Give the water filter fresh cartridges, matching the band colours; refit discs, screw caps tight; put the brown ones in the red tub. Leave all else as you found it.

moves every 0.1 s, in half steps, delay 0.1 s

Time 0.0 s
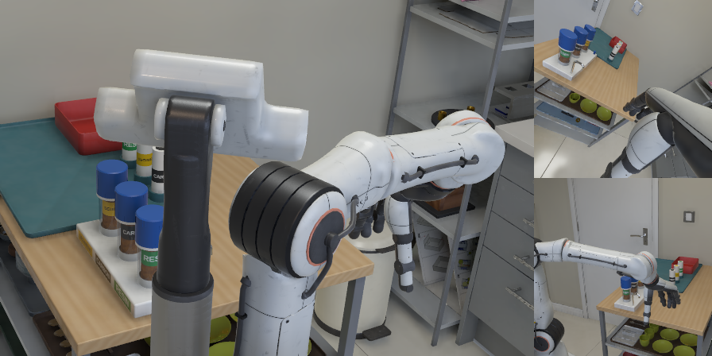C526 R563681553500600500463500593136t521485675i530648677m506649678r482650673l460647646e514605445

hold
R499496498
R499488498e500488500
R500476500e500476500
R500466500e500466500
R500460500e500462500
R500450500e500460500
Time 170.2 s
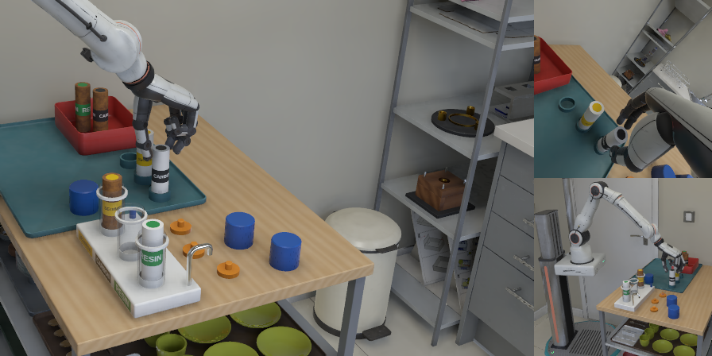C526 R460693664500600500570500572048t521532677i534601678m509602678r486557594l470555584e373566588

Rt500513500i500489500m500488500
Ri500489500m500488500
Rt500504500i500495500m500495500
R499500498500502500500i500499499m500499499
R499496498t501508497i499498498m500498498r500500498l501500498
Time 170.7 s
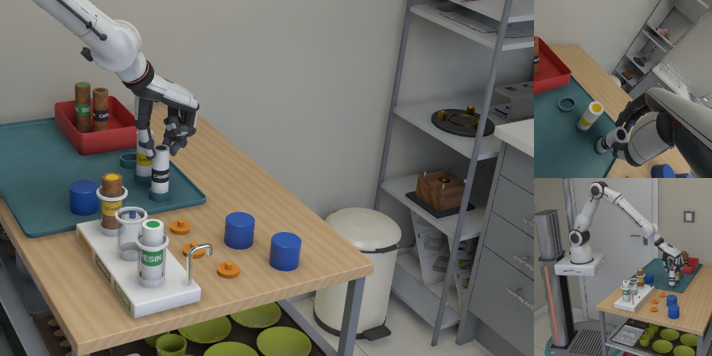C526 R460693664500600500570500571030t521539677i534591679m509591679r486557594l470556584e373566588

R498480497t501513496i499496498m500496497r500500496l501501496
R499456496t501513497i499494499m500495498r500500496
R498432484500502500500m500494498r500500496l501501496
R495420468500506500500r500500496l501501497
R492426442500510500500r500501496l501501497
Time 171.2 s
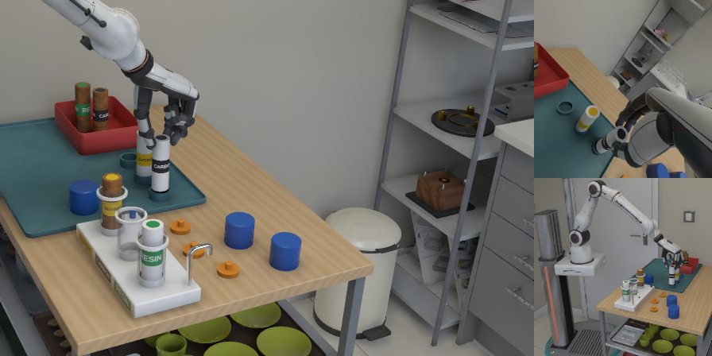C526 R460685662500600500571500570029t521542676i534592678m509591678r486557589l470557580e369564585

R491440421498510501500r500501496l500501497
R493448411498510501500
R492450409498512501500r500501496l500501497
R489450409498512501500
R490452411498510501500r499501497l500501497
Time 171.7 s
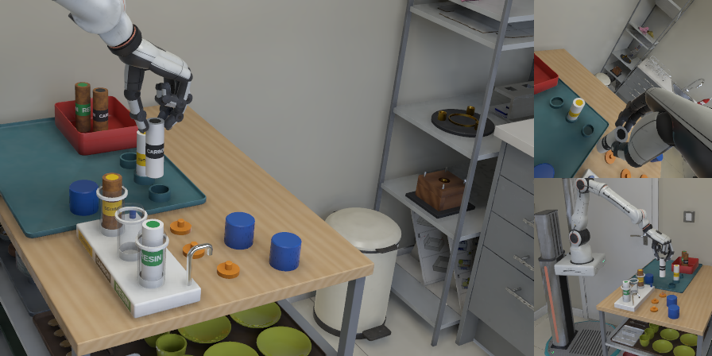C526 R458668642501600501578499562029t521541677i534592678m509591678r486558584l470558576e355557571

R491458408497510502500r499501497
R491464405497510502500
R490474401497512502500r500502499
R489484399497512502500
R490496401497510502500
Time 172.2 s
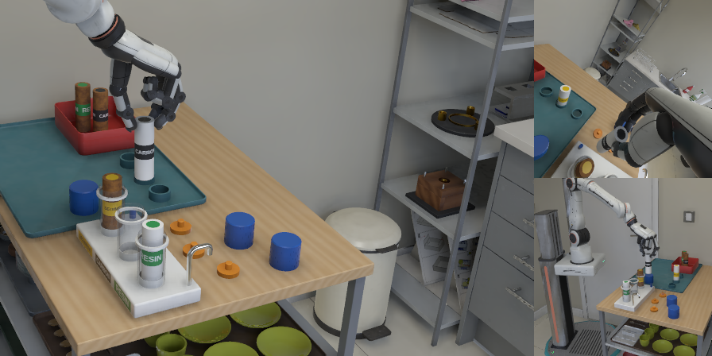C526 R456657617500600501584499554029t521541677i534592678m509591678r486559580l469559573e340554562

R492504407498510501500
R493508424497508500500
R493508447496506501500
R498504471
R500502490
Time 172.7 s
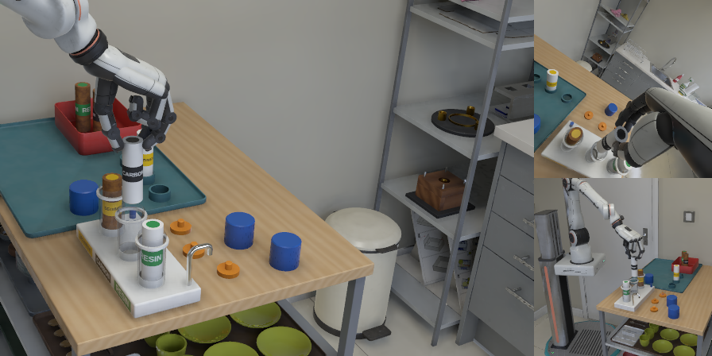C526 R454658595500600501589499546029t521541677i534592678m509591678r486560580l469559573e332554561

hold
hold
hold
hold
hold
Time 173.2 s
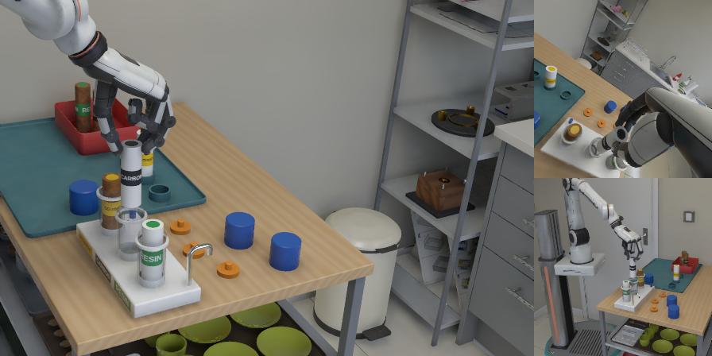C526 R454658594500600500589500546029t521541677i534592678m509591678r486560580l469559573e332554561

R500500500
hold
hold
hold
R500502503
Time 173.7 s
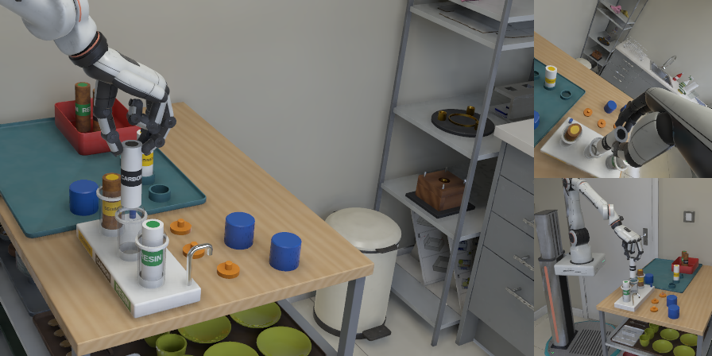C526 R454658594500600500589500546029t521541677i534592678m509591678r486560580l469559573e332554561

R501510507
R501524504
R501538502
R500554500
R498566501
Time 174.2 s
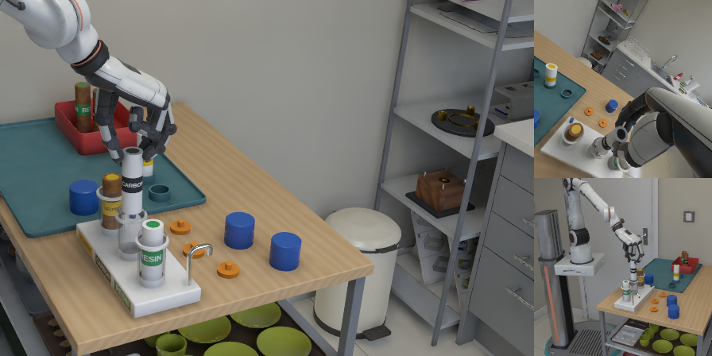C526 R454664595500600500589501546029t521541677i534592678m509591678r486560580l469559573e335554561

R499568498
R500566497
R500554497t502511497i499493498m500495498r499501499
R498542497
R499530498502500499500
